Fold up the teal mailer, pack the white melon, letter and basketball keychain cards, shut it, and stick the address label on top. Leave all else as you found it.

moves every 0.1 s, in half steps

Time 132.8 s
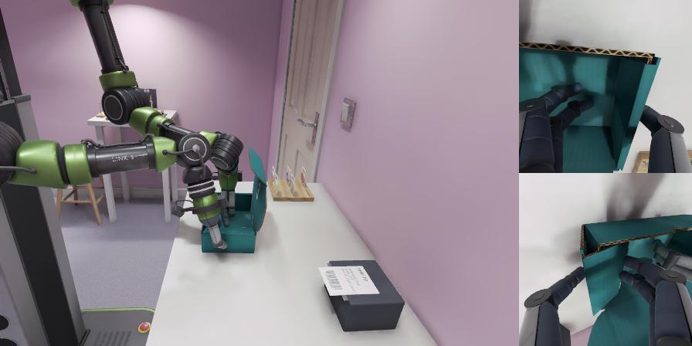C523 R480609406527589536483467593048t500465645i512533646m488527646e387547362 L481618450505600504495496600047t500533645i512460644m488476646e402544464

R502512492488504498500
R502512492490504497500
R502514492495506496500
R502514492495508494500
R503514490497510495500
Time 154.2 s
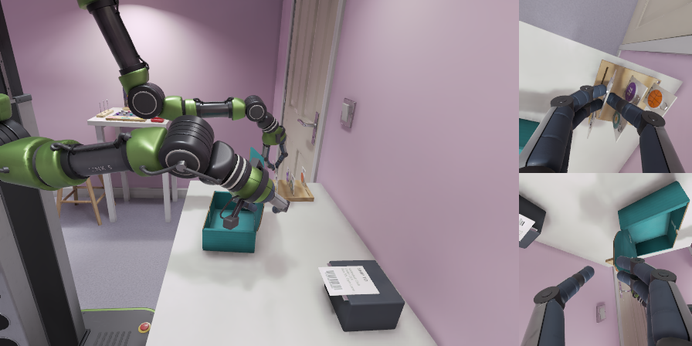C523 R504576385531570564410500543032t500475646i512524647m488524647e386547364 L518598503510599503594489534000t500509644i512493646m488490646e411542480

L498492499
hold
hold
hold
L490466499501488496500
L484434499504476493500
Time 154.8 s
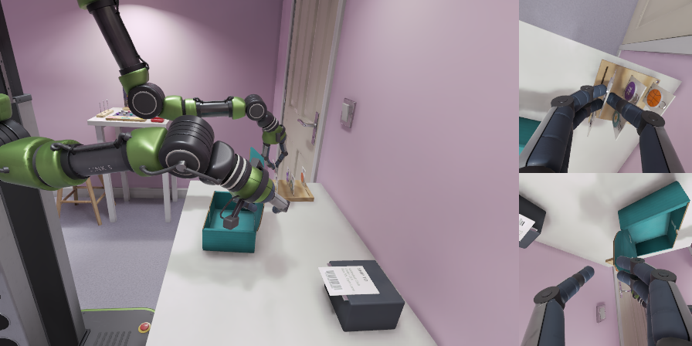C523 R504576385531570564410500543032t500475646i512524647m488524647e386547364 L518597503510599504593489535000t500509644i512493646m488491646e411542480

L478408497505468491500
L469404490502464492500
L443424469490460499500i500506497m500506498
L414450446477458507500
L392472424464456514500
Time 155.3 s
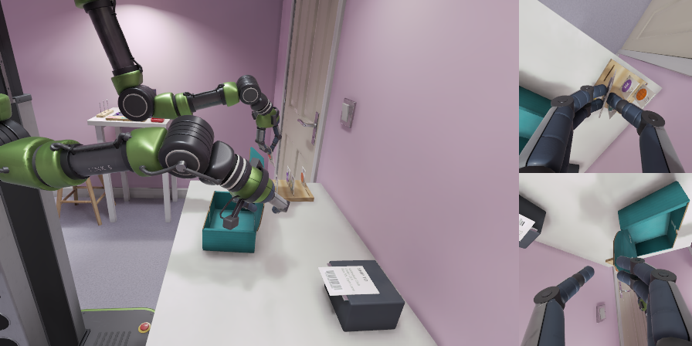C523 R504576385531570564410500543032t500475646i512524647m488524647e386547364 L510581500512599504581488557000t500509644i512493646m488491646e404544477

L383482411459456517500
L385490399455454517500
L392496391454454519500
L405502380452454519500
L420508374452454520500
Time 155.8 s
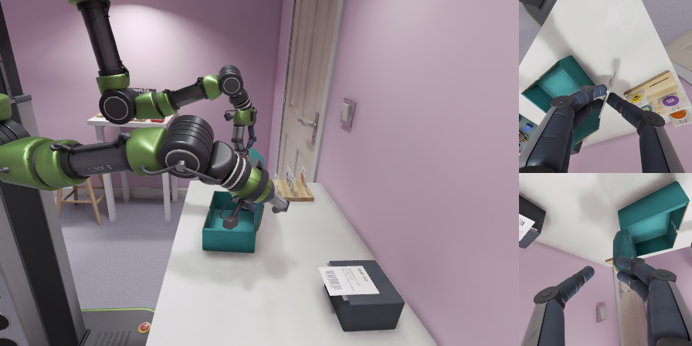C523 R504575385531570564410500543032t500475646i512524647m488524647e386547364 L488579480504597477560516579000t500509644i512493646m488491646e392546475

L439514368452454520500
L456518365452454520500
L473524366452454520500
L489528367452454519500
L503532369452454519500
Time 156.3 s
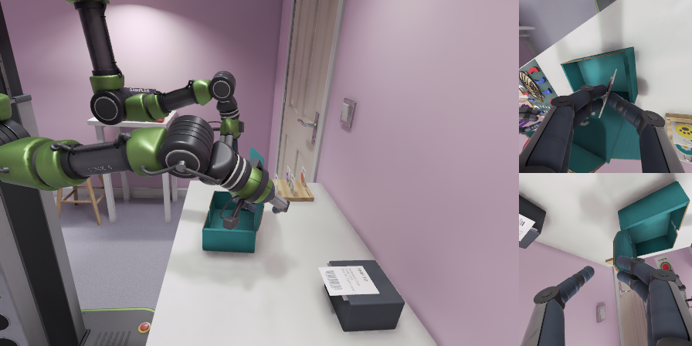C523 R504576385531570564410500543032t500475646i512524647m488524647e386547364 L479582456504587451532545583000t500509644i512493646m488491646e388547473

L514536374455456517500
L515552392466468515500
L515572411479482508500
L511586426
R497498501 L510590436
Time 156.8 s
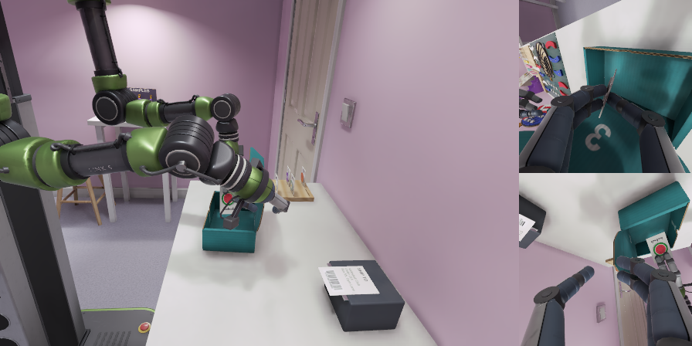C523 R504576385531570564410500543032t500475646i512524647m488524647e386547364 L482594432509574433508566575000t500509644i512493646m488491646e391546472

L505582451
L502570467
L499546483
hold
L497508497
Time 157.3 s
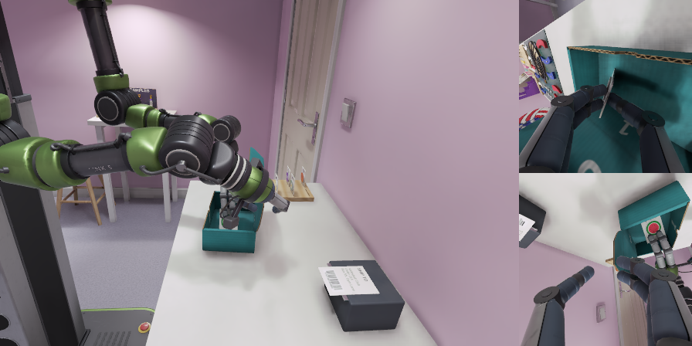C523 R504575385531570564410500543032t500475646i512524647m488524647e386547364 L483606425509573433508567574000t500509644i512493646m488491646e393546471

hold
hold
hold
L497508503504498499500t500495498i500505498m500504498
L496514505508498500500t500498499i500502499m500501499
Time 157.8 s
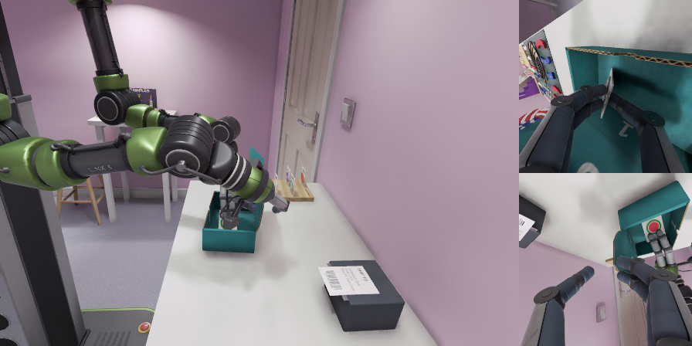C523 R504575385531570564410500543032t500475646i512524647m488524647e386547364 L483607425509574433508567574000t500509644i512493646m488491646e393546471

L496518507513498500500t500501500i500499500m500499500
L496520507513498500500
L496520507513498500500t500501500i500498500m500498500
L496522507515498500500t500500499i500499500m500499500
L496520505516498501500t500505500i500494500m500494501
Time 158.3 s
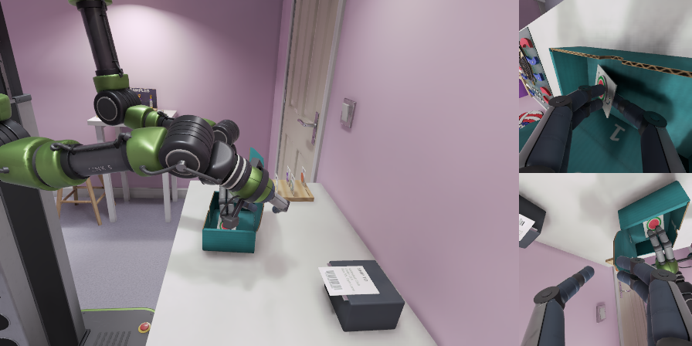C523 R504575385531570564410500543032t500475646i512524647m488524647e386547364 L482611427510578439507561579005t500512645i512491646m488490646e393546470

L496518505521498500500i500493500
L496516505525498500500t500511500i500486500m500490500
L498516508525498500500t500508500i500490500m500493500
L498512520527496500500i500495500
L496504534525496501500t500502501
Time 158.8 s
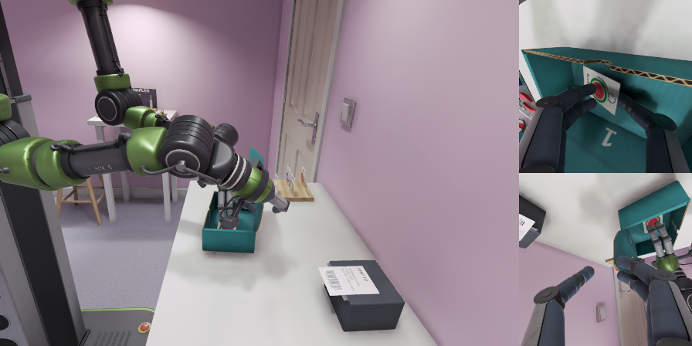C523 R504575385531570564410500543032t500475646i512524647m488524647e386547364 L482615429511588453505547588027t500523645i512478646m488480646e394546469

L493476536519498500500m500499500
L489448530
L486426525t500499500
L485416521500500500500
L483412520497500501500
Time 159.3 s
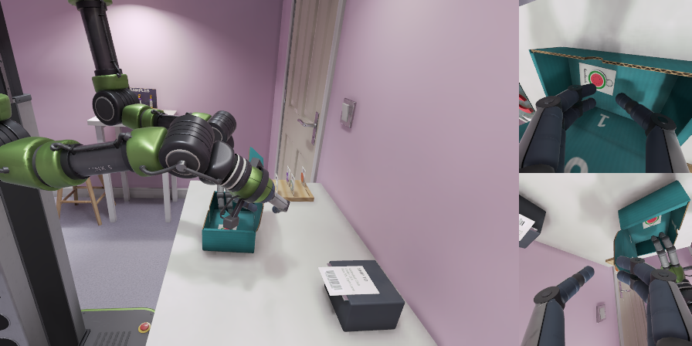C523 R504575385531570564410500543032t500475646i512524647m488524647e386547364 L480606435512591460505539592027t500523646i512479646m488479646e392546470

L484414524497502501500
L485426560504516499500
L489440603511532497500i500499500
L493452636516546495500t500499500i500500501
L500456653519552493500
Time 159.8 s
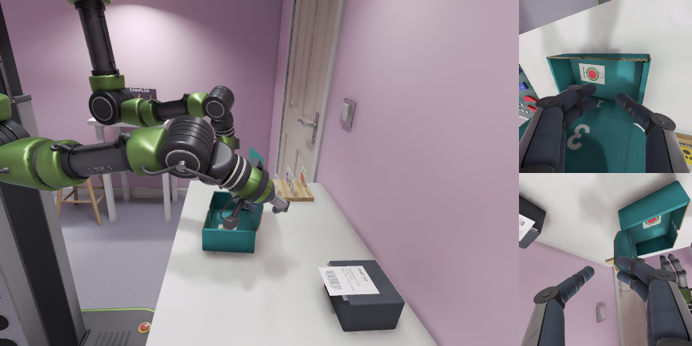C523 R504576385531570564410500543032t500475646i512524647m488524647e386547364 L478592448508592462517536592027t500523645i512478646m488479646e388547472

L514460655521554494500i500501500
L531464654523554493500
L555470647523554493500
L576476639523552493500t500499500
L598484627521550492500
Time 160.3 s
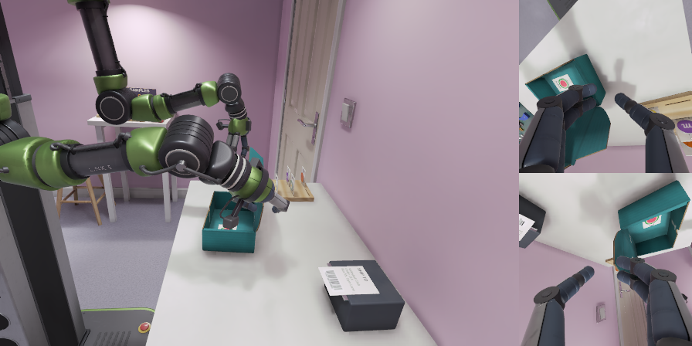C523 R504575385531570564410500543032t500475646i512524647m488524647e386547364 L486585478500596474551523583025t500522645i512479646m488479646e393546474

L612488617521550492500
L625496604521550494500
L632502594521550492500
L638512581521552492500
L638522568524556491500m500501500
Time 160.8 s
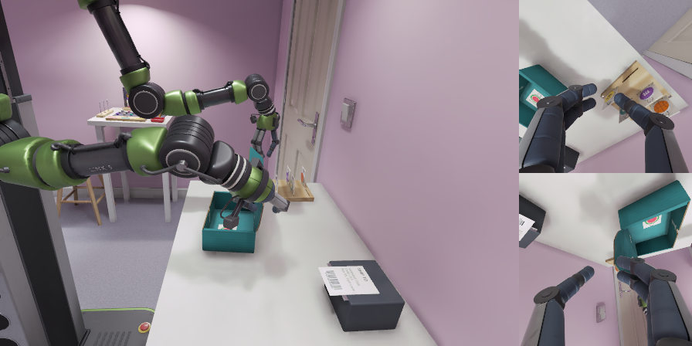C523 R504575385531570564410500543032t500475646i512524647m488524647e386547364 L511585499497599487578510562025t500521645i512479646m488479646e414540480

L632542548521554492500
L617556528519548491500
L582548511513532493500
hold
hold
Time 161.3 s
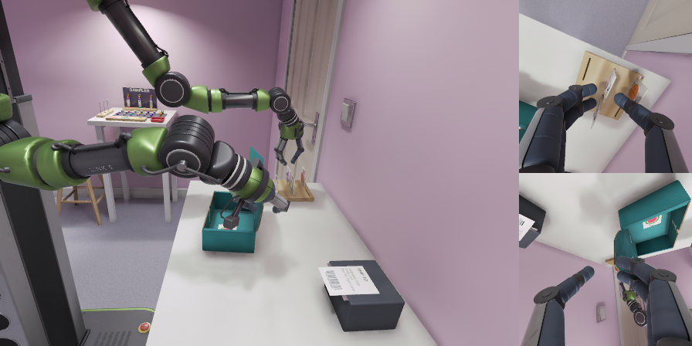C523 R505576385531570564410500543032t500475646i512524647m488524647e386547364 L532594506499600499592501538024t500521645i512479646m488480646e431532483

hold
hold
hold
L500518500500502500500t500498500i500503500m500502500
L503536499500504500500t500497499i500502500
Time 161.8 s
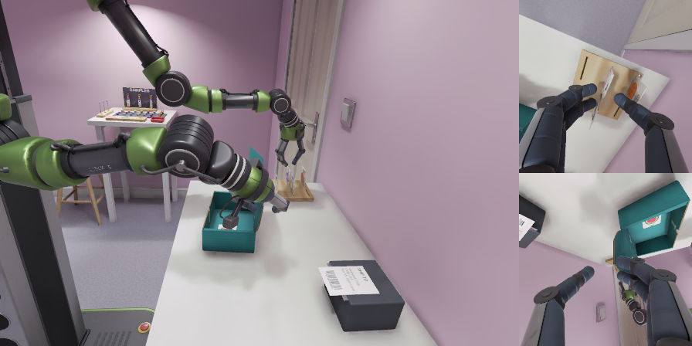C523 R504575385531570564410500543032t500475646i512524647m488524647e386547364 L533595505500600500593500537024t500521645i512480646m488480646e431531483

L503550499500506500500t500497500i500502500m500502500
L503552499500506500500
L500540500t500496499i500503499m500503499
L500524500t500496500i500504500m500504500
L498510499501502498500t500496500
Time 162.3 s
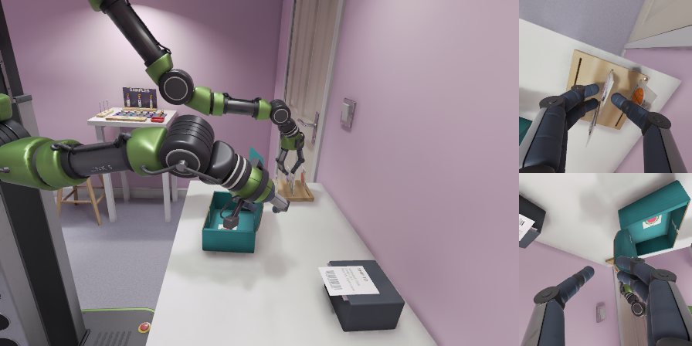C523 R504575385531570564410500543032t500475646i512524647m488524647e386547364 L533603505500600500594501534015t500516645i512483646m488484646e433530484

Lt500497501i500503501m500503501
L498500499t500496500i500504500m500504500
Lt500496500i500504500m500504500
Lt500495500i500505500m500505500
L497496501t500496500i500505500m500504500
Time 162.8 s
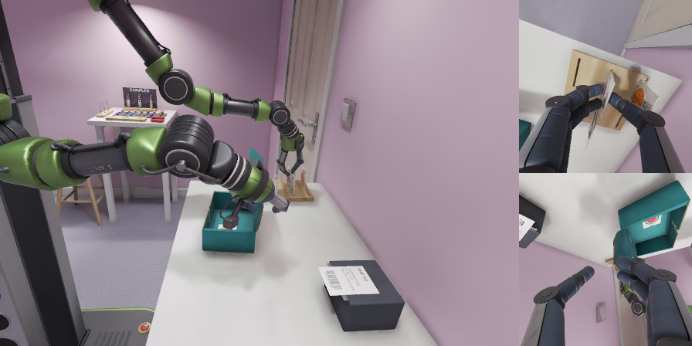C523 R504575385531570564410500543032t500475646i512524647m488524647e386547364 L533604505500600500594500534005t500510645i512489646m488489647e433530484

L497486501t500501500i500505500m500499500
L497474501t500501500i500505500
L498464499t500498499i500500499m500502499
L496462499t500493498i500502499m500505499
L496472499t500490496i500504498m500508498
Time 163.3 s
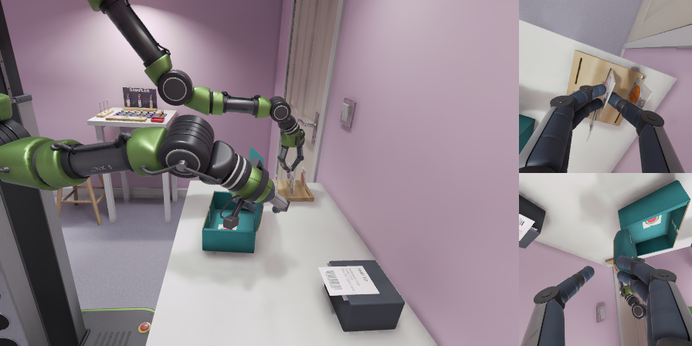C523 R504575385531570564410500543032t500475646i512524647m488524647e386547364 L533600505500600500594500534002t500509645i512492646m488489647e432531484

Lt500490496i500507497m500508497
hold
L498496499i500508496
hold
hold
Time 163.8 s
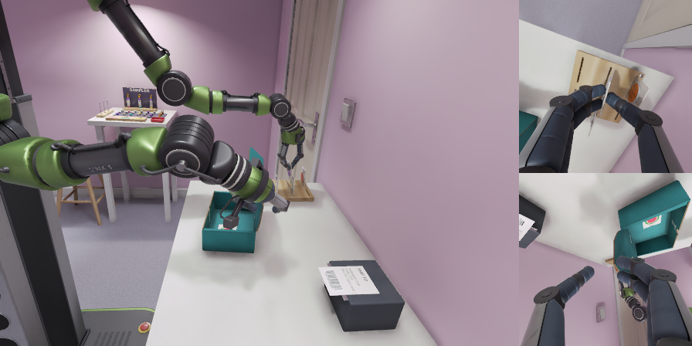C523 R504575385531570564410500543032t500475646i512524647m488524647e386547364 L533598505500600500594500534000t500508645i512492646m488491646e432531484

hold
L492466498503488497500
L484434497504476493500
L478408495505468491500
L466404494503464490500
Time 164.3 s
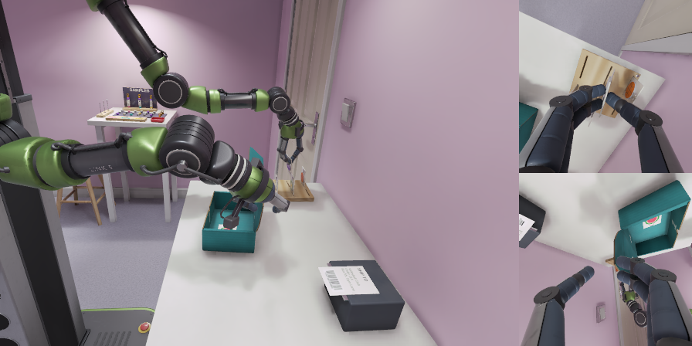C523 R505575385531570564410500543032t500475646i512524647m488524647e386547364 L532590505503600502590497543000t500508645i512492646m488491646e429533482

L437424480495464496500
L401452467485464502500
L374474454477466507500
L362484446474466511500
L360490439471466514500
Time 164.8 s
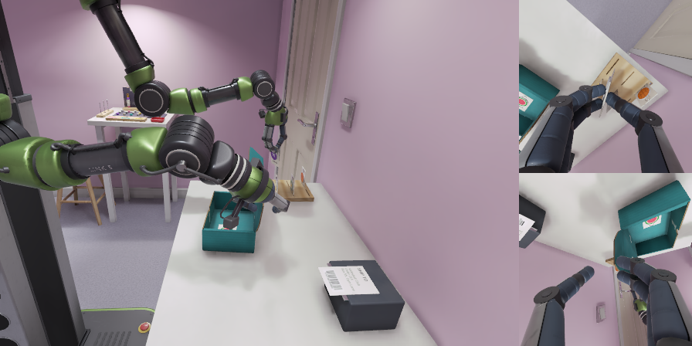C523 R504575385531570564410500543032t500475646i512524647m488524647e386547364 L517580500504600495579500561000t500508645i512492646m488491646e414541479

L362492432469464513500
L370496419466462515500
L378500407464462514500
L396504392464460516500
L412508378462458515500
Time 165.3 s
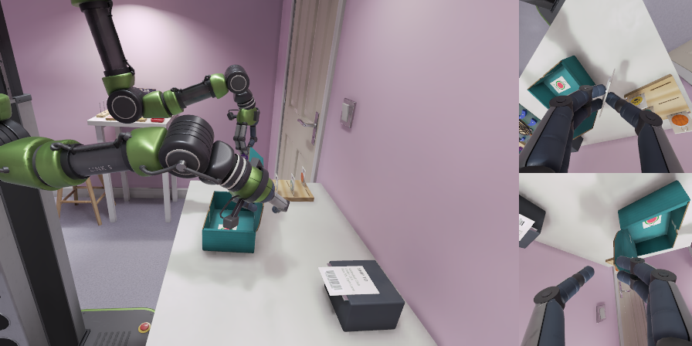C523 R504575385531570564410500543032t500475646i512524647m488524647e386547364 L491579485499597474560521577000t500508645i512492646m488491646e396546476

L432512368462456515500
L452518359460456515500
L472522355457454516500
L489524354457454516500
L503526356457452516500
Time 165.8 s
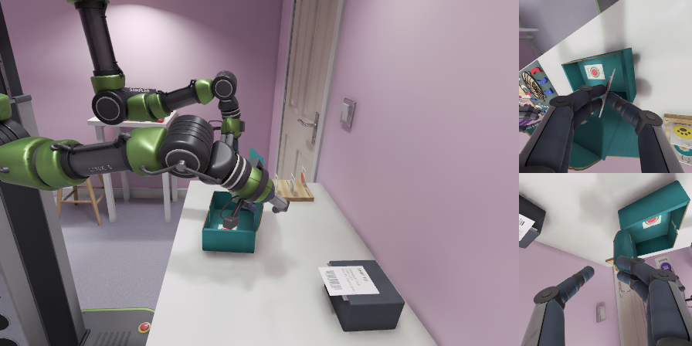C523 R504575385531570564410500543032t500475646i512524647m488524647e386547364 L479582455503585447529550582000t500508645i512492646m488491646e389547473

L512530361457454516500
L514548383469466511500
L513568406481480507500
L511584424
L510590434
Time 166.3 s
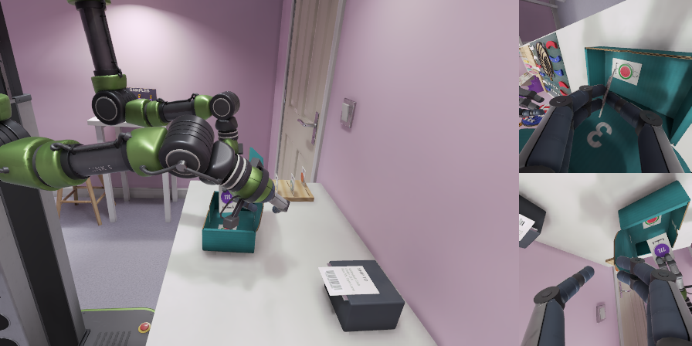C523 R504575385531570564410500543032t500475646i512524647m488524647e386547364 L482592432509574434508566575000t500508645i512492646m488491646e390547472

L505584449
L503570465
L499546483
L498524493
hold
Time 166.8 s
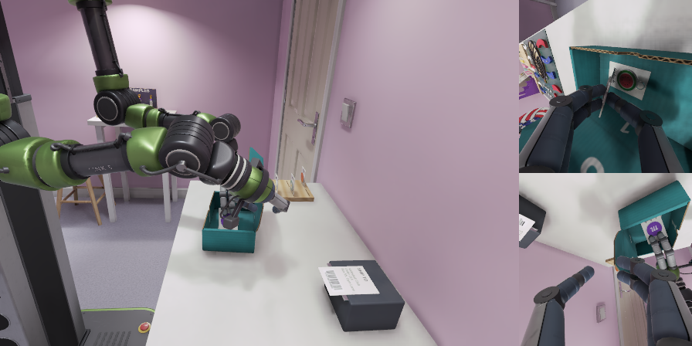C523 R504575385531570564410500543032t500475646i512524647m488524647e386547364 L483605425510574433507566575000t500508645i512492646m488491646e392546471

hold
hold
L497508501504500499500t500494498i500506498m500506498
L496514505506500500500t500498499i500502499m500502499
L494518506511500499500t500501500i500499500m500499500
